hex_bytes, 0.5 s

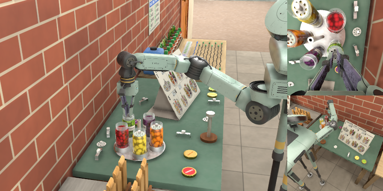R -76 698 1405, 0 100 0, -96 0 28, 10. Base. Camera 848, 0 40 92, 100 1 0

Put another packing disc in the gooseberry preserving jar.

8047FE804800800800C9F800800800
